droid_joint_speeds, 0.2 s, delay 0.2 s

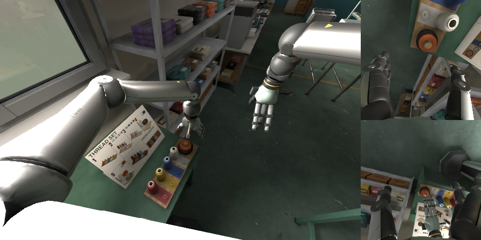R joints 120 32 -123 86 -74 24 -40, 607 -249 1221, 3 0 -100, -100 0 -3, 126, tips 0 -75 145, 23 103 129, 0 74 147, -23 102 130. L joints 85 13 -100 80 -73 -12 60, 591 28 1036, 17 -2 -98, 12 99 0, 126, tips 0 76 145, 23 -74 147, 0 -74 147, -23 -75 147. Torso joints 924. Base. Camera 135 12 1649, 65 11 -75, 16 -99 0

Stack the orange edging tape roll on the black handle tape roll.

[0.02, -0.01, 0.00, -0.01, -0.01, 0.01, -0.01, 0.00, 0.000, 0.000, 0.000, 0.000, 0.000, 0.000, 0.000, 0.000, 0.000, 0.000, 0.000, 0.000, 0.55, -0.23, -0.35, 0.02, 0.12, 0.76, -0.11, 0.00, 0.000, 0.000, 0.000, 0.000, 0.000, 0.000, 0.000, 0.000, 0.000, 0.000, 0.000, 0.000, -0.010, 0.000, 0.000, 0.00]
